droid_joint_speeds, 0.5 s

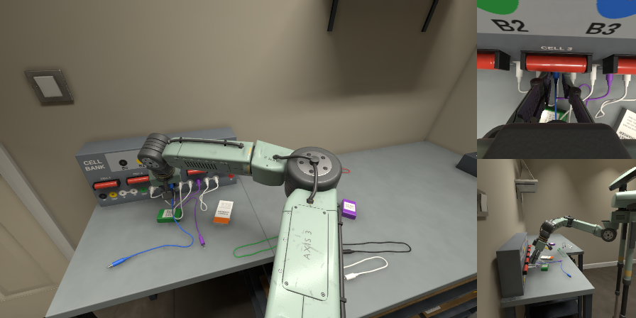R joints 10 106 -90 102 80 -72 63, 701 399 60, 41 26 -87, 54 -84 0, 20. Torso joints 567. Base. Camera 243 24 518, 82 23 -53, 27 -96 0

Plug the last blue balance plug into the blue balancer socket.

[0.04, 0.02, 0.41, 0.29, 0.18, -0.35, 0.03, 0.83, 0.002, 0.000, 0.000, 0.000]
